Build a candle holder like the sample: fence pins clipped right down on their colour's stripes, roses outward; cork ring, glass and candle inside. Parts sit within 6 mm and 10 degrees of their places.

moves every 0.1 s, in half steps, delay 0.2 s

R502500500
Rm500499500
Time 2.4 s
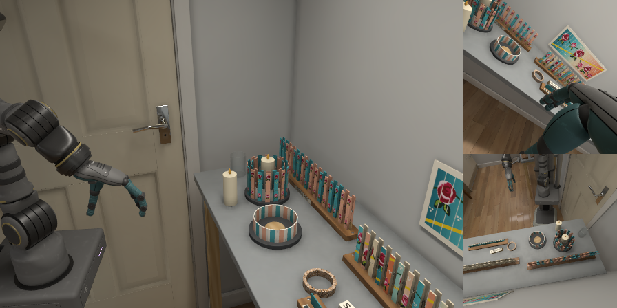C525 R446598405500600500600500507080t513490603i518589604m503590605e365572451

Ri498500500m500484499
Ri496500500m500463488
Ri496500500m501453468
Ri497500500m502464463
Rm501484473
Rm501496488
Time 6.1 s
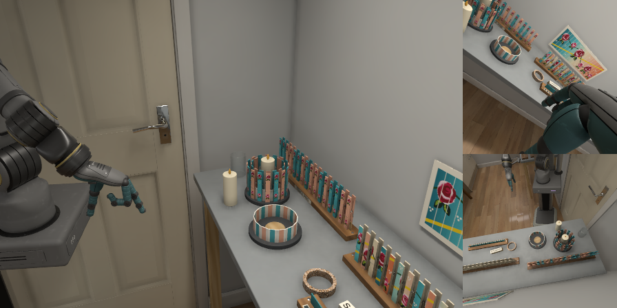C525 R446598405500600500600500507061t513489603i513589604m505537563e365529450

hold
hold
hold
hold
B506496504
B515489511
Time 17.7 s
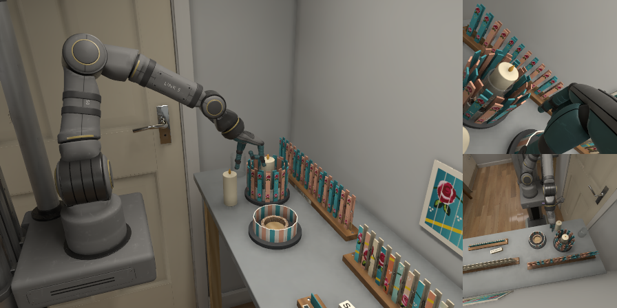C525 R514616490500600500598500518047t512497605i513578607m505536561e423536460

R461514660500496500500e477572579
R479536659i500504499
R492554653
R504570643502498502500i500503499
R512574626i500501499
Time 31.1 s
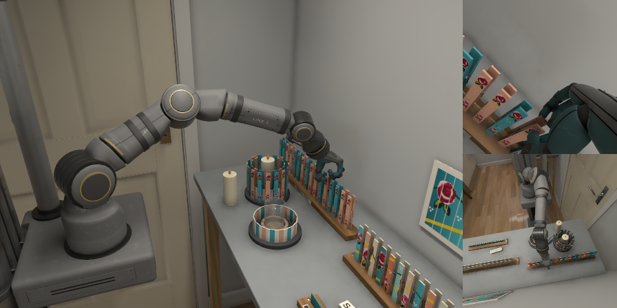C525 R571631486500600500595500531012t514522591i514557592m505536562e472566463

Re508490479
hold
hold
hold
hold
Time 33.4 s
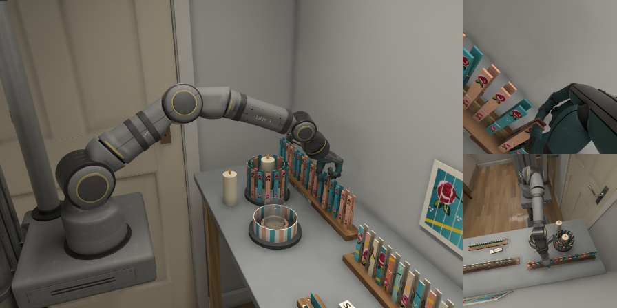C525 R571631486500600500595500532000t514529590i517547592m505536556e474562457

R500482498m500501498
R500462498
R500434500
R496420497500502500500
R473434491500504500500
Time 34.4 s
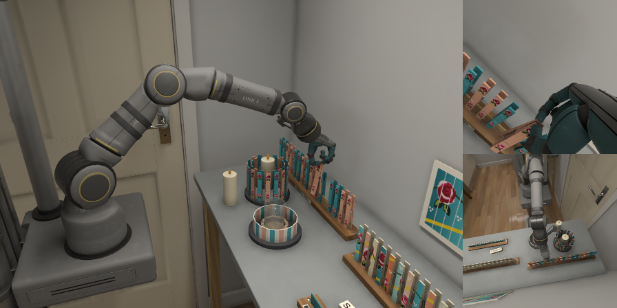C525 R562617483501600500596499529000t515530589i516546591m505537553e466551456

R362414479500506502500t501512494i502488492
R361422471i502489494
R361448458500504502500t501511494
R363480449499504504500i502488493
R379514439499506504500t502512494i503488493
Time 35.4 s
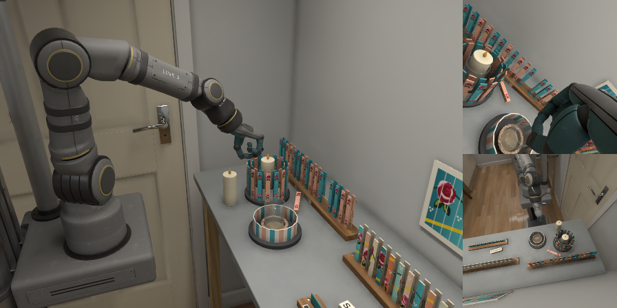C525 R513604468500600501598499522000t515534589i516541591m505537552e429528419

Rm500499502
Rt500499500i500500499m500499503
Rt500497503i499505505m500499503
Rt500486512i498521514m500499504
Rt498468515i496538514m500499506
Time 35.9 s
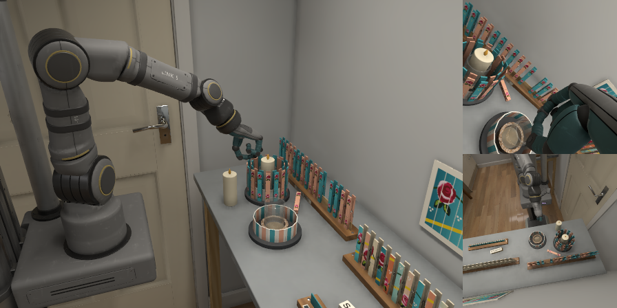C525 R513605468500600500598500522000t515533589i517543591m505537553e429528418

Rt497462510i497537507m500499507
Rt498470503i498527499m500500505
Rm500501503
hold
Rt500498499m500500501
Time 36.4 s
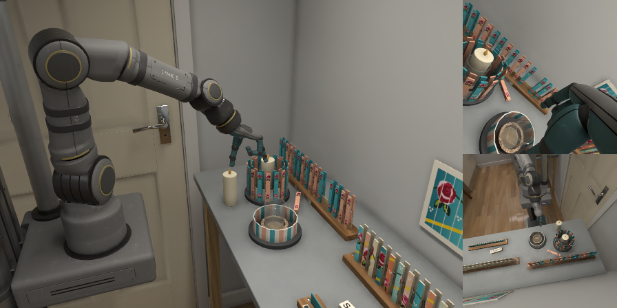C525 R513604468500600500598500522056t512493604i513587604m505536561e429528418

Rt500499500i500501500
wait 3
R508508501502502500500t500509501i500496501
R515516507506506501500t500515501i500491501
R530534514511512504500t500515501i500486501
R543548520517516507500t500512500i500486500
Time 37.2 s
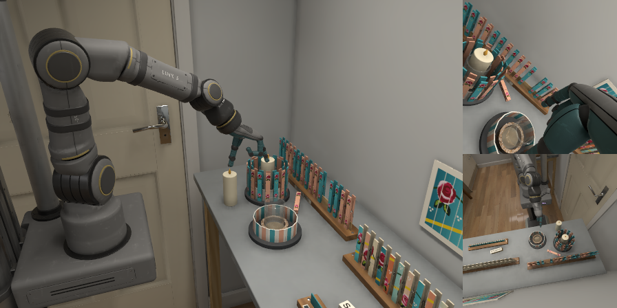C525 R513605468500600501598500521055t513494604i513586605m505536562e429528418

R555556524519520508500t500513500i500487500
R564560528521522506500t500514500i500487500
R566562526524524504500t500511500i500488500
R566568526523526506500t500505500i500495500
R564570526525526507500t500498500
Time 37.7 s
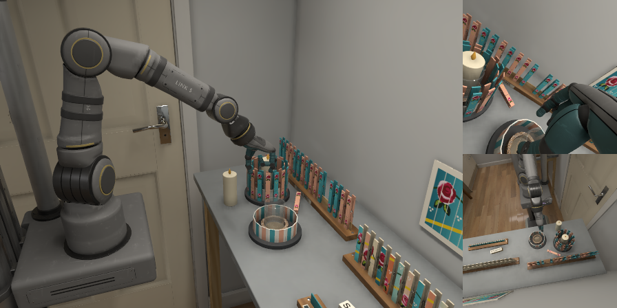C525 R522615473496599512599503510023t513515605i513565605m505536562e433529437

R562572528525526509500t500502500i500497500
R562570530525524507500t501507499i501491499m500500499
R562568530525524507500t500502500i500498500m500500501
R562566530525524507500t500505499i500496499m500501500
R562566530525526509500t499499500i499502500m500500501
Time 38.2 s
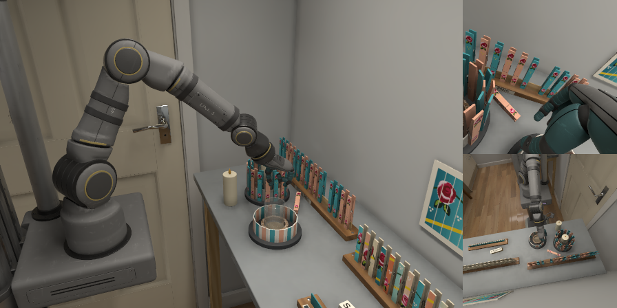C525 R535629480495596529599508493013t513521604i513556605m505536562e448536450

R560564529525524507500t500499500
R556562528523522506500
R543550522519518506500
R532534514513514504500
R517518507508508501500
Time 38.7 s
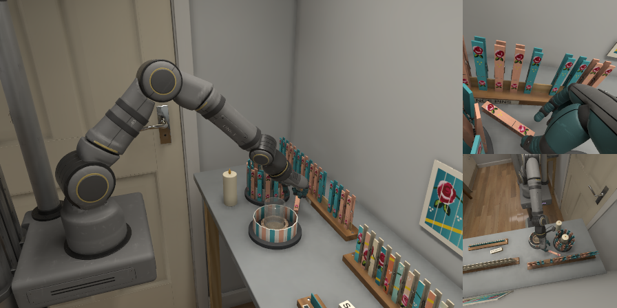C525 R548643486496589545596515478014t513521604i513558605m505536563e464547452

hold
hold
hold
hold
R502502502
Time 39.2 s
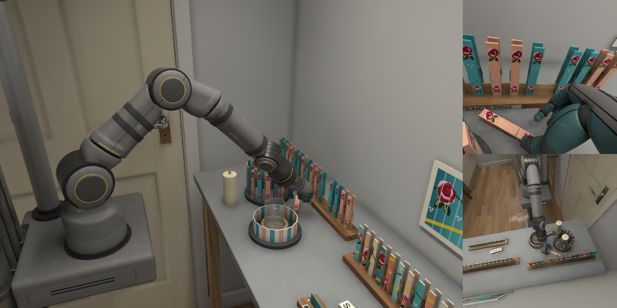C525 R551646488497587549595517475014t513521604i513558605m505536563e468551453

R501506504
R502516511500498500500
R501524516
R501530518
R501530518
R499526514
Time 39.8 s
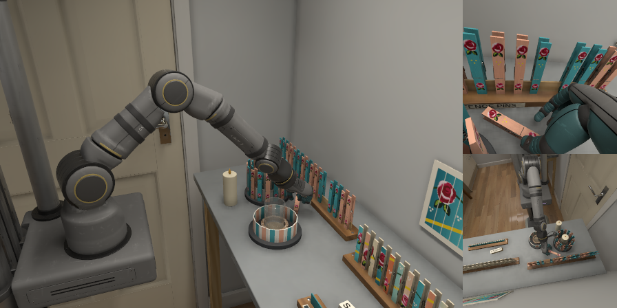C525 R551649490497587549595517475014t513521604i513558605m505536563e469553453

R500518510t500502500i500499500
Rt500504500i500497500
Rt500504500
Rt500504500i500497500
Rt500503500i500497500
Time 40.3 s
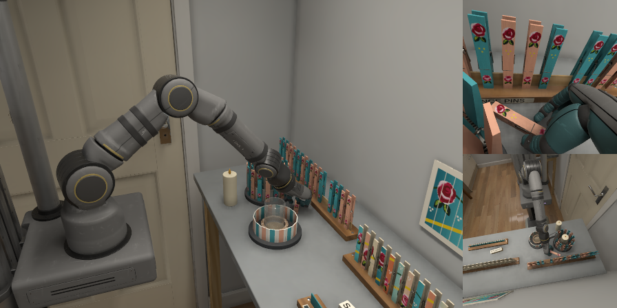C525 R551653492497587549595517475011t513523604i513556605m505536563e471556455

Rt500503500i500497500
Rt500503500i500496500
Rt499503500
Rt500504500i501496500
Rt500502499i500498499m500500499
Rt501507498i501493498m500500498
Rt501512495i502488495m500500497
Rt501513495i502487495
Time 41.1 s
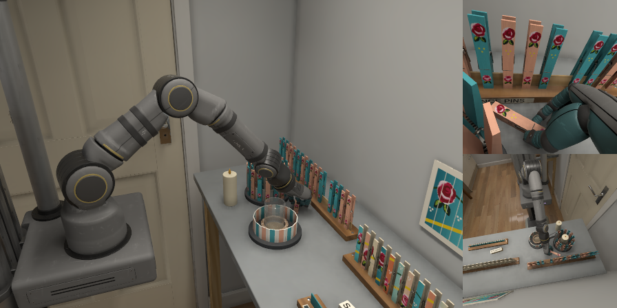C525 R551653492497587549595517475003t513528605i513552605m505536563e471556454

Rt501513495i502487495m500500497
hold
Rm500500497
hold
hold
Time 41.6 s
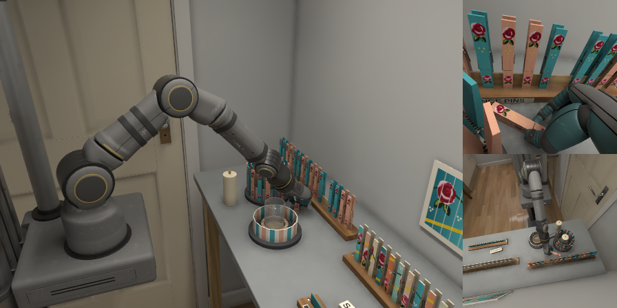C525 R551653492497587549595517475001t513529604i513550605m505537558e471556454

R500490498m500500497
R501480496
R500468490
R501464484t502513496m500501498
R506468467
R511474449
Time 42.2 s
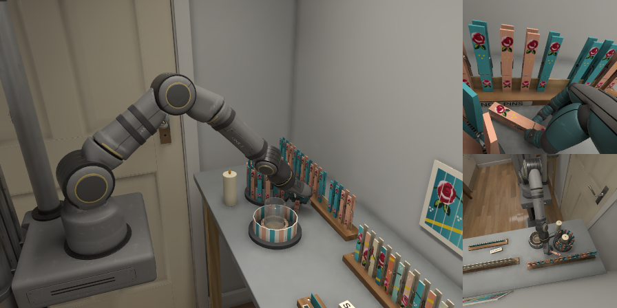C525 R551650492497587549595517475001t513529604i513550605m506537554e470555455

R516482434
R517484428
R515488431
R510492437500504500500
R508496432500508500500
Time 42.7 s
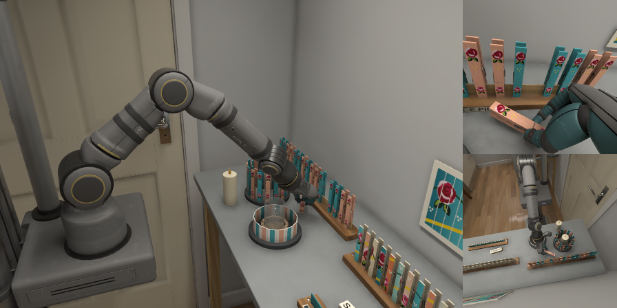C525 R553645481497587549595517475002t513529604i513550605m506538553e470551448

R506500424500512500500
R506502414500514500500
R504504409500514500500
R504504409500516500500
R506504410500516500500
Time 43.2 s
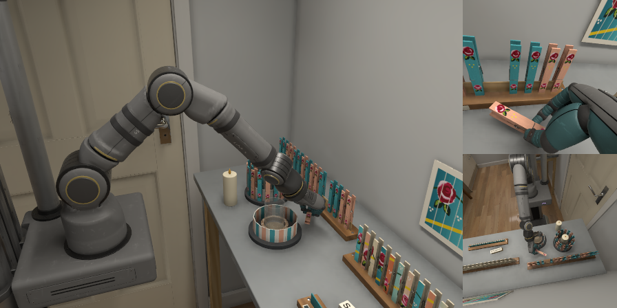C525 R555645466500587549594517469002t513529604i513550605m506538553e471549439

R506504422500514500500
R504504434
R505510442500506500500
R506516444
R507520452
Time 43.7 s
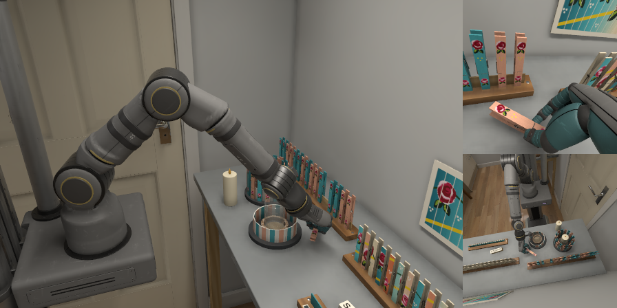C525 R556646450505587549590517461002t513529604i513550605m506538553e472548429

R505516462
R502510478
hold
hold
hold
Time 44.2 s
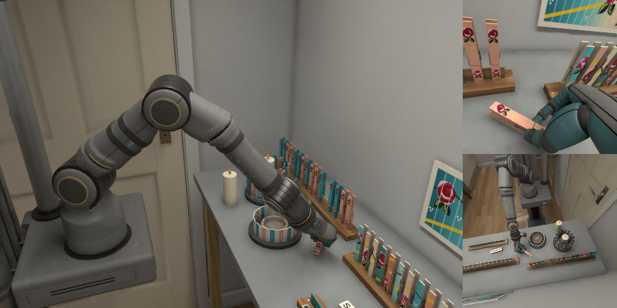C525 R557649441505587549590517460002t513529604i513550605m506538553e474550422

R500502500
R500506500
R500512500
R500516500
R502516498
R502512500t501510497i502491497
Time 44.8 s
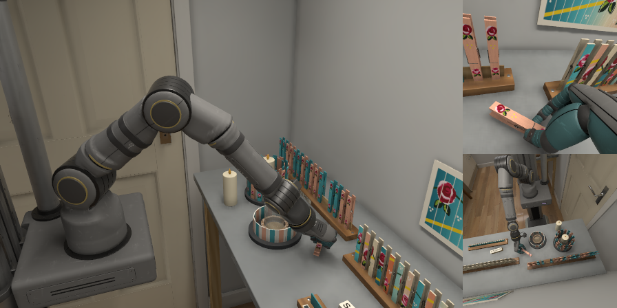C525 R557650441505587549590517460002t513529604i513550605m506538553e474551421

R500508500t500503499i500497499
R500504500500498500500t500499500i500501500
Rt500499500i500501500
Rt500498500i500501500
Rt500498500i500502500
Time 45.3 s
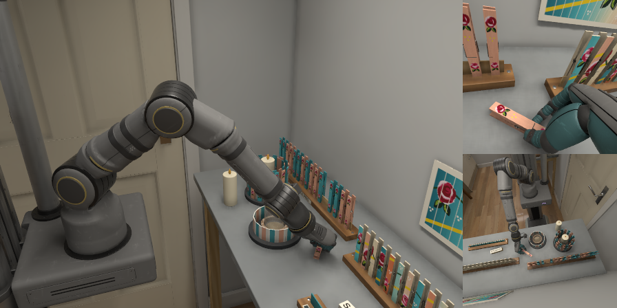C525 R557653441505587549590517460003t513528604i513551605m506538553e475553419

Rt500493500i500506500m500500501
R500498502491500502500t500493500i500506500m500501503
R501498504483500503500m500498506
R502496511466498506500m500499506
R506494513454498506500i500501500m500499506
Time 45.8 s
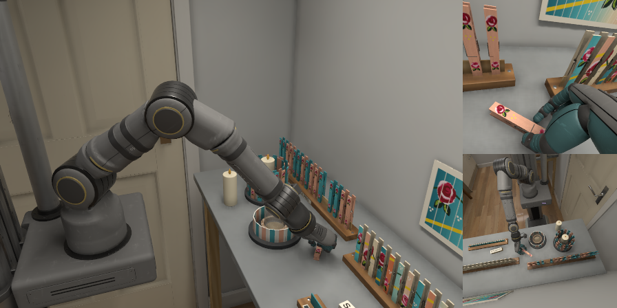C525 R557653441505587548590517460012t513522604i513557605m506538554e475553420

R507490518442496508500e473532694
R509486518431496508500e460562698
R511484520430494507500e455586681
R511486520433496508500t500499500e459594645
R511490520439496511500e470602608
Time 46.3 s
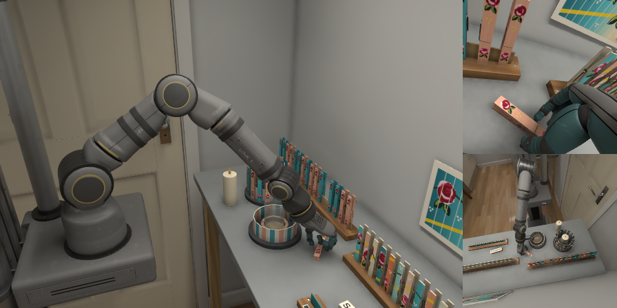C525 R557653443499598520590510458015t513520604i513559605m506536562e473556451

R509502518435498521500
R511510518430498528500
R511514520425500533500
R509514520431500530500
R506514513445500522500
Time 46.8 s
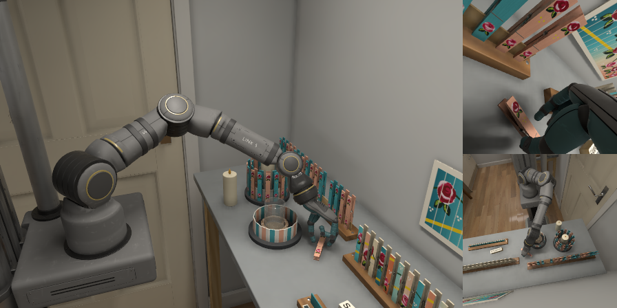C525 R559652445488596474591501459016t513519604i513559605m506537562e467577474

R502510509465500516500
hold
hold
R500500498498500502500
hold
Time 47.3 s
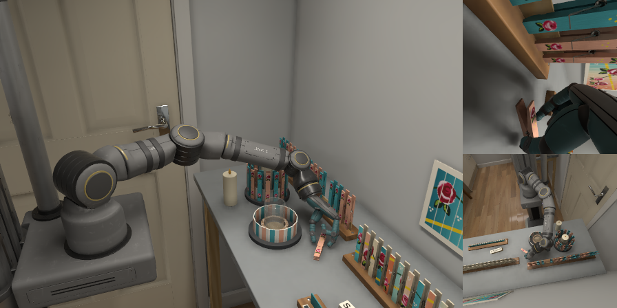C525 R560654447474577442591500459016t513519604i513559605m506537562e472595472

hold
R496500497
R494500499t500502500i500499500
Rt500504500i500497500
hold
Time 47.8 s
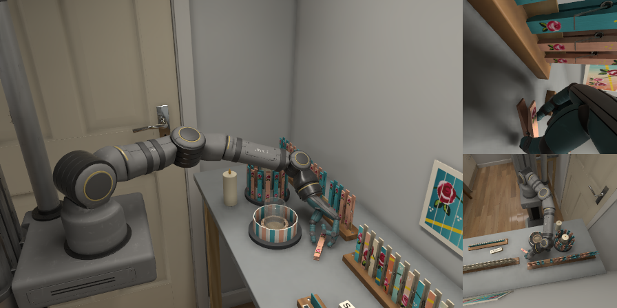C525 R560654447473576441591500459016t513519604i513559605m506537562e473595471

Rt500503500i500497500
Rt500503500i500497500
Rt500503500i500497500
Ri500497500
Rt500503500i500497500
Ri500497500
Rt500503500i500496500
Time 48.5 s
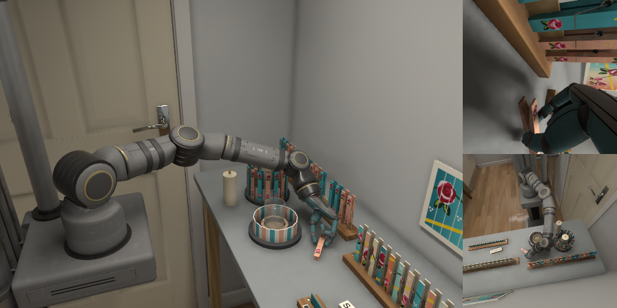C525 R559654447473576441591500459007t513525604i513554605m506537562e472595472

Rt499503500i500496500
Rt499500500i499500500
Rt500503499i500496499
Rt501508497i501492497m500500498
Rt502511496i502489496m500500497
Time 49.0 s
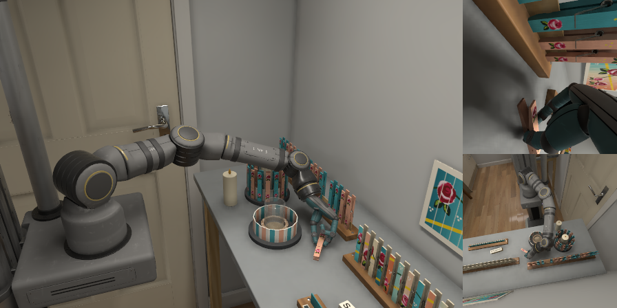C525 R559654447473576441591500459004t513527604i513551606m506537562e472595472

hold
Rt501511497i502490496m500500497
hold
Rm500500497
hold
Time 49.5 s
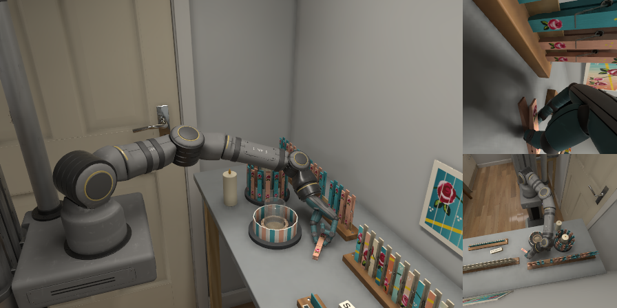C525 R559654447473576441591500459002t513528604i514549605m506537558e472595472

hold
R500488498m500500498
R500474498
R499458496501500496500
R497450493503504492500m500501498
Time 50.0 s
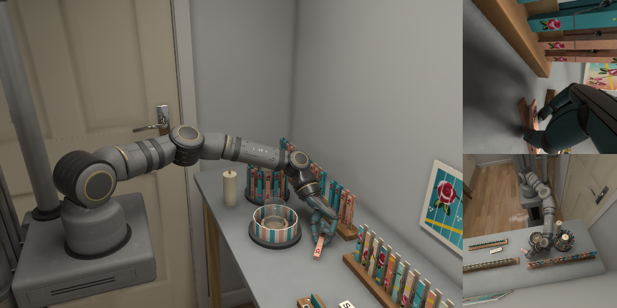C525 R559653447473576441591500459002t513529604i514550605m506537555e472595472

R493454484510514479500
R489462474516526466500
R484468465521536451500
R479470458525542443500
R478468455528546438500
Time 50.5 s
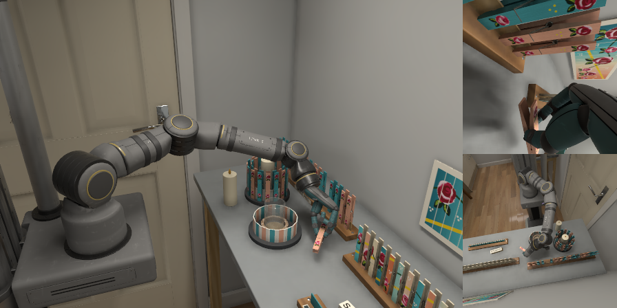C525 R558645445479583448587492451002t513529604i514550605m506538553e469588475

R476468453528548436500e453492532
R476468453528548436500e454500530
R476472455528546436500
R477474459525542442500
R478478463524538447500
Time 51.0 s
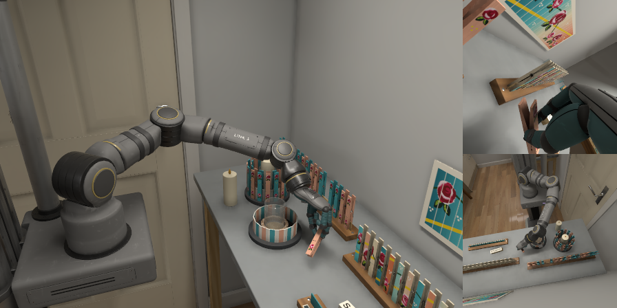C525 R554639437505595469558472423002t513529604i514550605m506538553e460585482

R480486466520534455500
R482496466520534457500
R481504462521536453500
R478508455524540445500
R472508450525544440500
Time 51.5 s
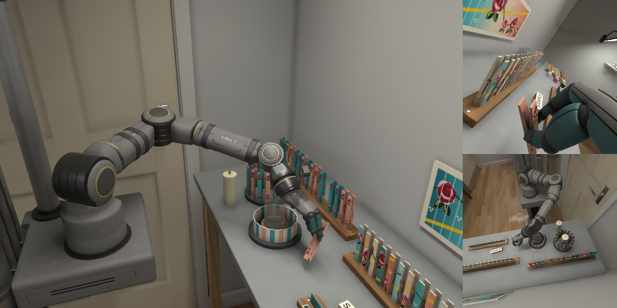C525 R551636430532592479524471407002t513529604i514550605m506538553e453586485

R472510450528546436500
R472510452528546438500
R476510455525544442500
R480508464520536455500t502511497i501490497
R486506475514526468500
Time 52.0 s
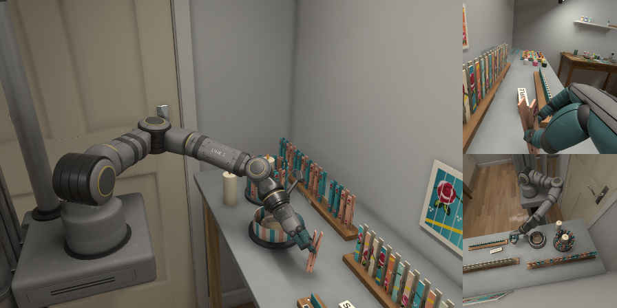C525 R546637420563575481485487402002t513529604i514550605m506538553e449594488

R492504486509514483500
R498502491503506492500
hold
hold
hold
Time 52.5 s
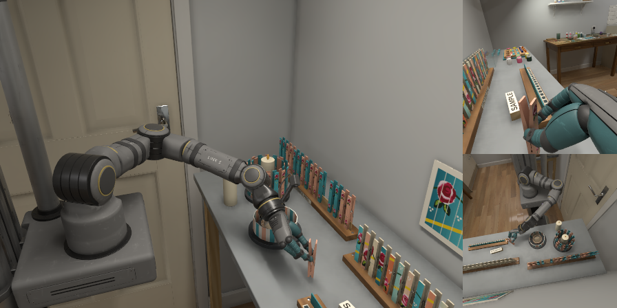C525 R544638416573564476469500405002t514529604i513550605m506538553e448598488

R500502500
R500506500
R500510500500500502500
R500516498499500504500
R500518498
R500520498499500504500
R502516498
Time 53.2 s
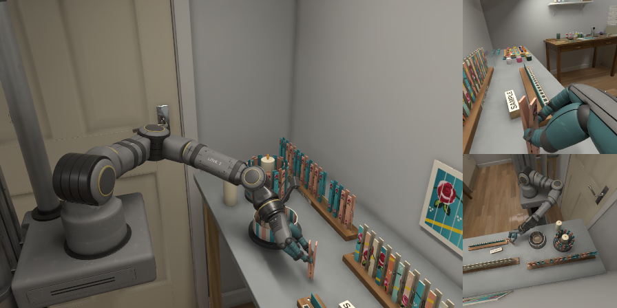C525 R544639416572565476469499405002t514529604i513550605m506538553e448599488

R502512498
hold
Rt500507497i501491497
Rt500503499i501497499
Rt499500500i500501500
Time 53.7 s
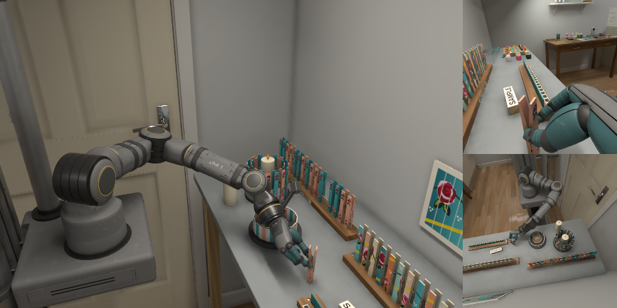C525 R544642416571566476469498405002t514529604i513550605m506538553e449601488

Rt500499500i500502500
Rt500498500i500502500
Rt500498500i500502500
Rt500494500i500505500m500500501
Rt499493500i499506500m500501503
Rm500500505
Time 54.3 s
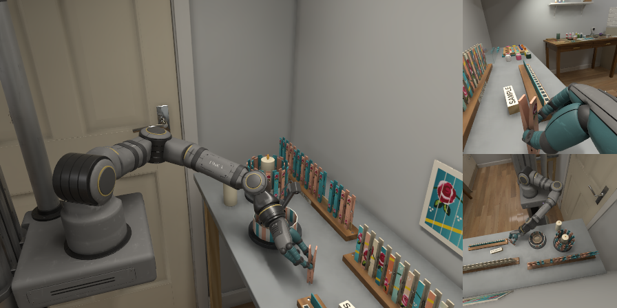C525 R545643416571566476469498405006t514527604i513553605m506538553e449601488

Rm500500505
Ri500501500m499500504
Rm499500502
Rm500500502
hold
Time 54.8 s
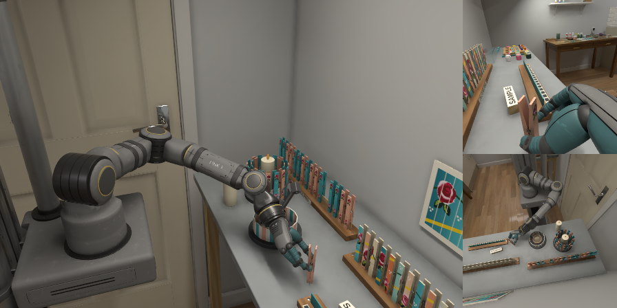C525 R545643416571566476469498405016t513520604i512559605m505538559e449601488

hold
Rt500499500i500501500
Rt499493502i499509502m500500501
Rt499482502i499519501
Rt500476500i500522499m500499501
Rt500477497i501520497m500499501
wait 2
